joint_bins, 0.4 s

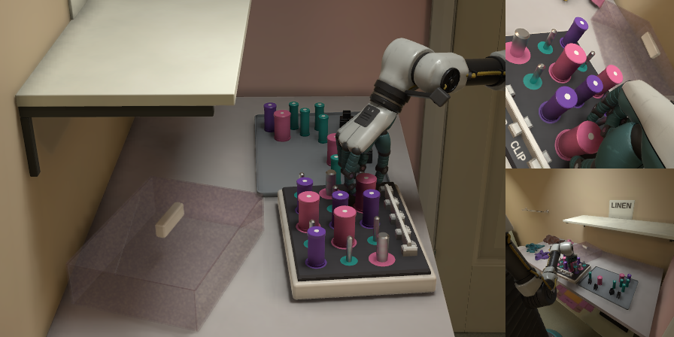R joints -6 17 110 15 -67 5, 413 -299 95, -2 1 -100, 100 2 -2, 28, tips 15 17 124, 15 76 125, 7 44 74, -10 40 66, -22 39 59. Torso joints 435. Base. Camera 1256 706 826, -46 -75 -47, -85 53 -3

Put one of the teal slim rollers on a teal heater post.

123 146 148 129 113 152 52 128 133 128 128 123 128 128 128 128 128 128 128 129 127 129 128 128 128 128
